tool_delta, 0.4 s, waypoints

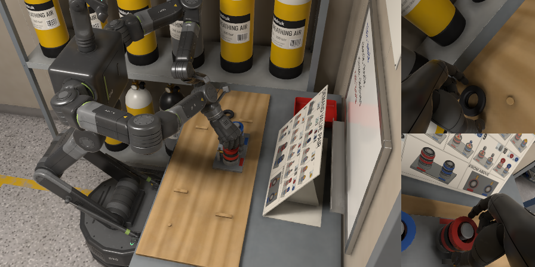R 52 1126 1062, -1 100 0, 76 0 -65, 44, tips 15 6 124, 14 88 125, 6 43 69, -10 41 60, -22 40 54. L -57 1199 1451, 0 100 0, -52 0 -86, 46, tips 15 -5 124, 15 -88 125, 7 -44 74, -10 -40 66, -21 -39 60. Base. Camera 2049, -4 70 71, 100 5 0

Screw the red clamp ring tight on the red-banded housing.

R500500499499500404499i501499500m500500505r500499505l500499504 L500500500500500500499t500500500i500500500m500500500r500500499l500500500 B500500500
